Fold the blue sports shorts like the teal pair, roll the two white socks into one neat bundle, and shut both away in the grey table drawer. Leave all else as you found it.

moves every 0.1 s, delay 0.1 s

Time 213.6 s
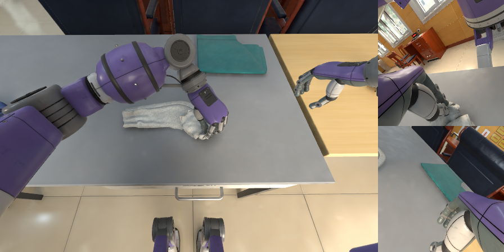C560 R588585327501600500460500591037t515521624i521572625m504573625r488572621e623501245 L517598307512598487432518571000t517462625i522448626m504453626r487453622e434562297 E500560

hold
hold
hold
L498499502499500499500
L496498504497500498500
L494498506496500496500
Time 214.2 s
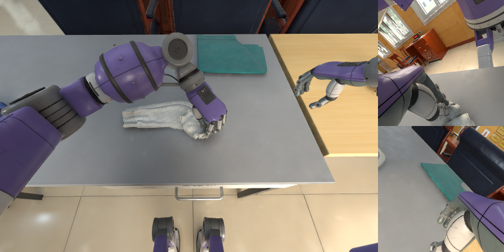C560 R588585327501600500460500591037t515521624i521572625m504573625r488572621e623501245 L516597307514598486432520571000t517461625i522448626m504453626r487453622e434563297 E500560

L493498508495500495500
L492499509494500494500
L492500508494500494500
L491500509494500495500
L490500510495500495500
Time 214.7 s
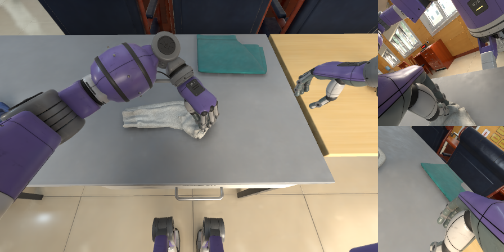C560 R588585327501600500460500591037t515521624i521572625m504573625r488572621e623501245 L512596311524594475435534568000t517461625i522448626m504453626r487453622e433564296 E500560

L490502510495500495500
L491503509496500496500
L493503507497501497500
L496502505498501498500
L498501503
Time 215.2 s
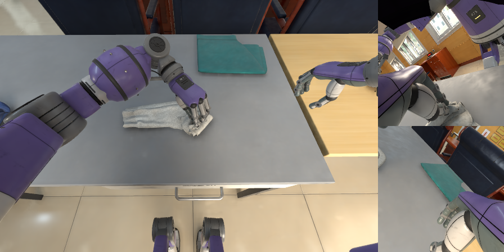C560 R588585327501600500460500591037t515521624i521572625m504573625r488572621e623501245 L508597316530590468438544565000t517461625i522448626m504453626r487453622e433565295 E500560

hold
hold
L498500502502500503500t505456473i495530483m501513491
L496500504504500505500t502469484i497519491m500504495r499493501
L496499505505500505500t499499497i499496498m500485499r499483501
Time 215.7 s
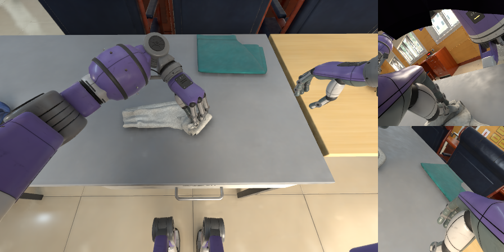C560 R588585327501600500460500591037t515521624i521572625m504573625r488572621e623501245 L507598317526592472437538567000t516460624i521446627m504451625r487449622e433564296 E500560

L496499505505500505500t498519500i499479499m500471502r499472501
L496499504506500505500t499525500i500478499m501476500r500481500
L496500504506500505500t499524501i500479500m500484500r502491499
L495500505505500505500t500510500i500492500m500495499r501495499
L496499505505500505500t500502500i500499500
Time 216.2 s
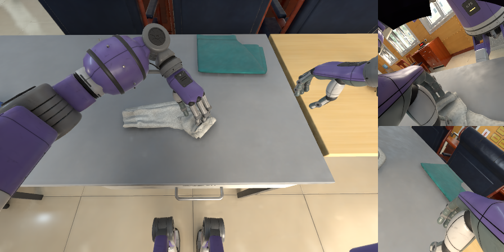C560 R588585327501600500460500591037t515521624i521572625m504573625r488572621e623501245 L504597320518596481434526570046t515484624i521422625m504424625r488427622e432561297 E500560

L496499504505500505500e496491503
L496500504505500505500t500499500
L495499505505500505500
L495499504505500505500
L496500504505500505500
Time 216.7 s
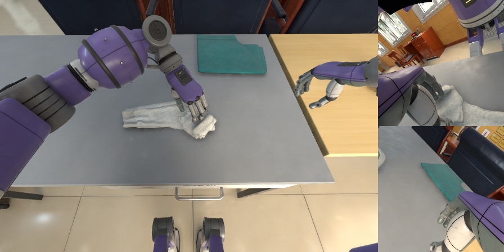C560 R588585327501600500460500591037t515521624i521572625m504573625r488572621e623501245 L501597323508599491432512572045t515483624i521424625m504423625r487423622e430557299 E500560

L496500504506500505500
L496500505506500505500
L496499505505500505500
L496497504503500503500
L496495504503500503500
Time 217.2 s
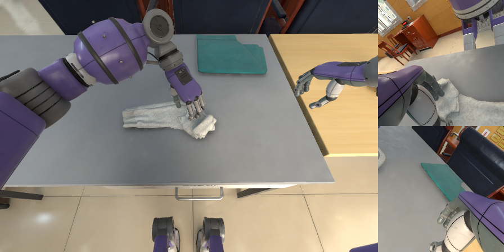C560 R588585327501600500460500591037t515521624i521572625m504573625r488572621e623501245 L499596326500600500431500573045t515483624i521424625m504423625r487423622e429554300 E500560

L496490504503500503500
L496486504504500504500
L497484503505500504500
L500483500505500504500
L501482498504500504500
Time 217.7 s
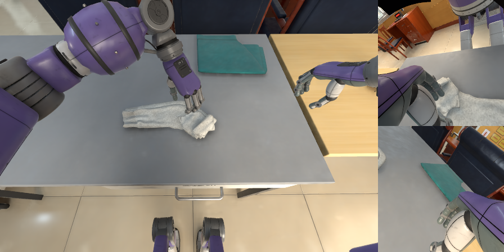C560 R588585327501600500460500591037t515521624i521572625m504573625r488572621e623501245 L497588327492599509432488572045t515483624i521424625m504423625r487423622e429549301 E500560

L502482498504500504500
L503486498503500503500
L502491498502500502500
L501495499
hold
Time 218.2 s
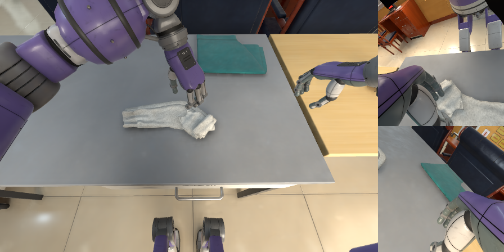C560 R588585327501600500460500591037t515521624i521572625m504573625r488572621e623501245 L498583326488598513432483571045t515483624i521424625m504423625r487423622e429545303 E500560

hold
hold
L503500496501500502500
L507499491503500503500e502494502
L512498486505500505500
L514499483507500507500
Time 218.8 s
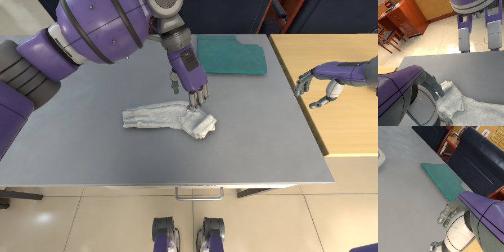C560 R588585327501600500460500591037t515521624i521572625m504573625r488572621e623501245 L501582323484597517433476571045t515483624i521424625m504423625r487423622e431544304 E500560

L516502482507500506500
L516504483505500505500
L516507483504500504500
L515510484504500504500
L514512485504500504500
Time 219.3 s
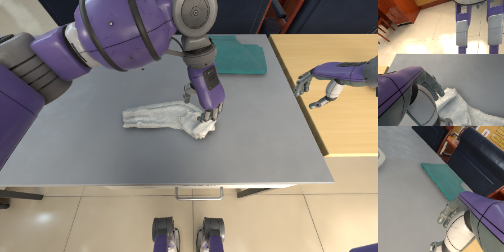C560 R588585327501600500460500591037t515521624i521572625m504573625r488572621e623501245 L508585315475593526436464568045t515483624i521424625m504423625r487423622e438544306 E500560

L513514486503500503500
L512517488503500503500
L511518490503500503500
L509520491503500502500
L506521494502500501500
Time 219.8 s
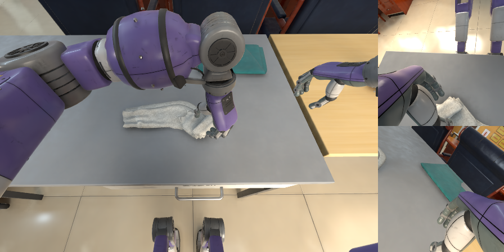C560 R588585327501600500460500591037t515521624i521572625m504573625r488572621e623501245 L515594308469589533439455565045t515483624i521424625m504423625r487423622e445548306 E500560

L499519500501500501500
L493516506
L492509508
L493503508
L496500505
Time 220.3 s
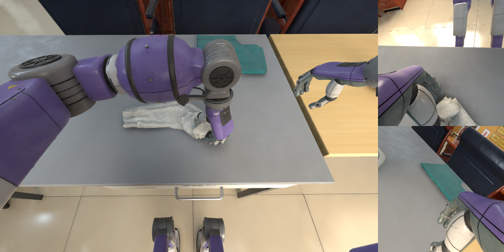C560 R588585327501600500460500591037t515521624i521572625m504573625r488572621e623501245 L513601310468589534439454564045t515483624i521424625m504423625r487423622e443551305 E500560

hold
hold
hold
L499499501
L498499502
L498498502
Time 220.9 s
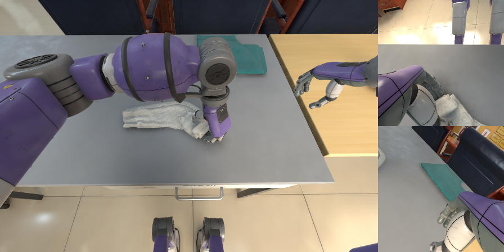C560 R588585327501600500460500591037t515521624i521572625m504573625r488572621e623501245 L512601311468589534439454564045t515483624i521424625m504423625r487423622e443550305 E500560

L498496503
L498494502
L498493502
L498494502
L498494502
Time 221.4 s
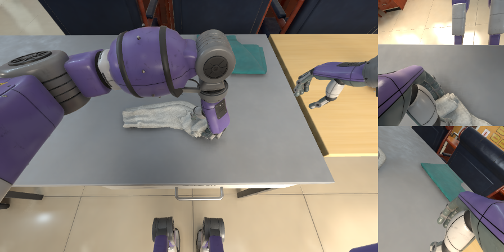C560 R588585327501600500460500591037t515521624i521572625m504573625r488572621e623501245 L511598313468589534439454564045t515483624i521424625m504423625r487423622e442549305 E500560

L498495502
L499497501
hold
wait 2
L499498501
L498495503
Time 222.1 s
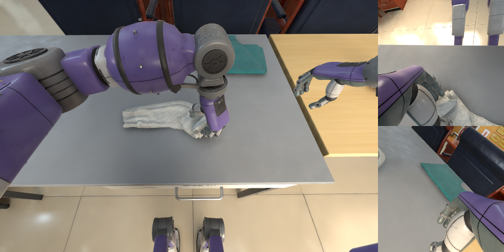C560 R588585327501600500460500591037t515521624i521572625m504573625r488572621e623501245 L510596313468589534439454564045t515483624i521424625m504423625r487423622e441548305 E500560

L496493505e496492502
L494493506
L492494507
L492495508
L492497509
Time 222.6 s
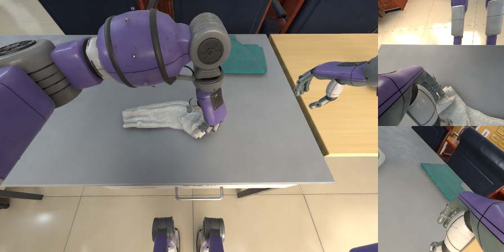C560 R588585327501600500460500591037t515521624i521572625m504573625r488572621e623501245 L507593316468589534439454564045t515483624i521424625m504423625r487423622e439545306 E500560

L491499509499500499500
L490501510498500498500
L491503509498500497500
L492504509498500497500
L492505509497500498500
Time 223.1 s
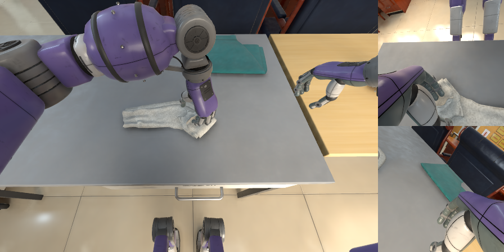C560 R588585327501600500460500591037t515521624i521572625m504573625r488572621e623501245 L502593321471590531437457565045t515483624i521424625m504423625r487423622e434545304 E500560

L492507508497500498500
L493507507498500498500
L493507508498500498500
L493507508498500497500
L494506506498500498500
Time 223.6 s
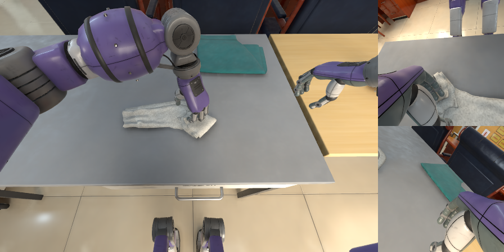C560 R588585327501600500460500591037t515521624i521572625m504573625r488572621e623501245 L498597326475593526436464568045t515483624i521424625m504423625r487423622e431548303 E500560

L496504504498500499500
hold
hold
hold
hold
hold
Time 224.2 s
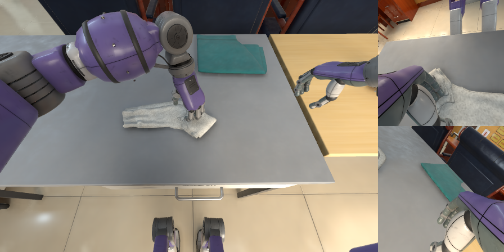C560 R588585327501600500460500591037t515521624i521572625m504573625r488572621e623501245 L497598327476594525435466568045t515483624i521424625m504423625r487423622e430548302 E500560

L500500499
hold
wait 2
L501496500
L502491499
L505486497500500499500
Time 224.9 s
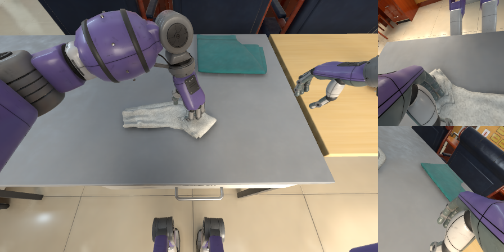C560 R588585327501600500460500591037t515521624i521572625m504573625r488572621e623501245 L498596326476594525435466568045t515483624i521424625m504423625r487423622e430547303 E500560

L508485494499500499500
L511487491497500498500
L514491489496500497500
L516494488496500496500
L516496487496500496500
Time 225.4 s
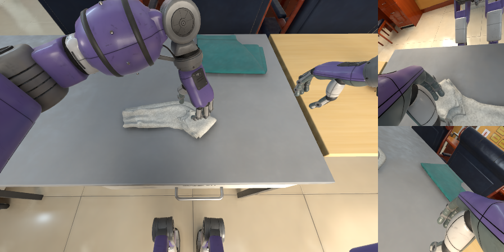C560 R588585327501600500460500591037t515521624i521572625m504573625r488572621e623501245 L504590321481596520434472570045t515483624i521424625m504423625r487423622e433547304 E500560

L516499487496500496500
L516503487497500496500e506504500
L515506487497500497500
L514509488497500497500
L512513490496500497500
